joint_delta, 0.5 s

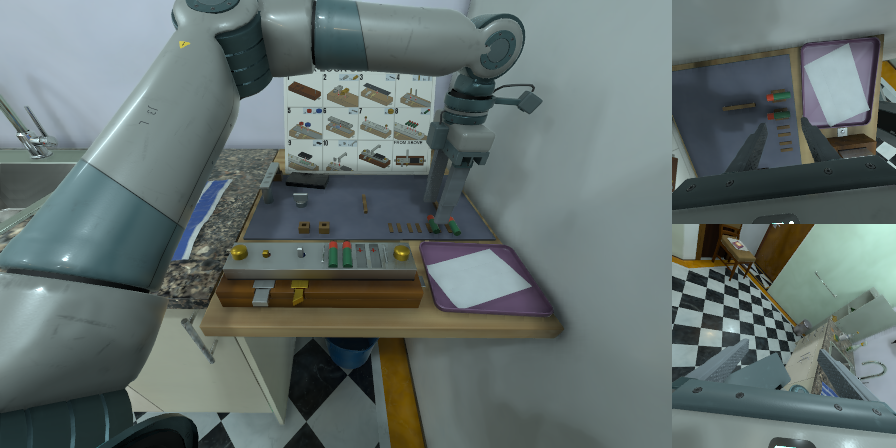R joints 147 -7 0 117 118 -75 36, -144 -3 443, -37 78 -51, 60 61 52, 128. L joints 119 14 -103 87 119 -87 2, 591 6 61, -1 1 -100, -92 -38 1, 63. Torso joints 529. Base. Head 22 39. Camera 134 32 349, 72 30 -63, 38 -92 0

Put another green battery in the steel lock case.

R500500500502499501502500 L480489493487479517496500 B500500500
